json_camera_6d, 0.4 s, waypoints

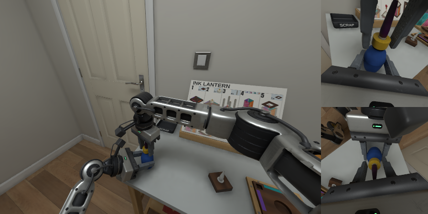R -58 172 438, 0 89 46, -75 -30 59, 43. L -54 223 466, 79 11 61, 53 39 -75, 53. Base. Camera 456, 0 -89 -46
{"right": {"position": [-0.058, 0.172, 0.438], "rotation": [-0.659, 0.349, -0.667, -0.753, -0.302, 0.585], "gripper": 0.043}, "left": {"position": [-0.054, 0.223, 0.466], "rotation": [0.318, -0.915, -0.247, 0.530, 0.388, -0.754], "gripper": 0.053}, "base": [0.000, 0.000, 0.000]}

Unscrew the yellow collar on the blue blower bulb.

{"right": {"position": [-0.057, 0.172, 0.438], "rotation": [-0.970, 0.115, -0.214, -0.243, -0.445, 0.862], "gripper": 0.043}, "left": {"position": [-0.054, 0.223, 0.466], "rotation": [0.318, -0.916, -0.246, 0.530, 0.387, -0.755], "gripper": 0.043}, "base": [0.000, 0.000, 0.000]}
